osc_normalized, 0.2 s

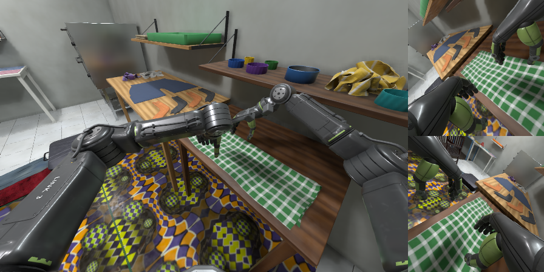R 590 -164 872, -8 5 -100, 56 83 0, 59, tips 15 10 124, 21 84 125, 4 84 125, -13 85 122, -28 87 110. L 502 -36 873, 1 -9 -100, -96 -27 1, 60, tips 15 -9 124, 21 -84 125, 4 -85 126, -13 -85 122, -28 -87 109. Base. Head 0 38. Camera 109 -2 1240, 79 0 -62, 0 -100 0

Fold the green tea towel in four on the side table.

[0.000, -0.001, -0.027, 0.000, 0.000, 0.000, -0.24, 0.000, 0.000, 0.000, 0.000, 0.000, 0.000, 0.000, 0.000, 0.000, 0.000, 0.000, 0.000, 0.000, 0.000, 0.000, 0.006, -0.006, -0.020, 0.000, 0.000, 0.000, -0.26, 0.000, 0.000, 0.000, 0.000, 0.000, 0.000, 0.000, 0.000, 0.000, 0.000, 0.000, 0.000, 0.000, 0.000, 0.000, 0.000, 0.000, 0.000, 0.000, 0.000]
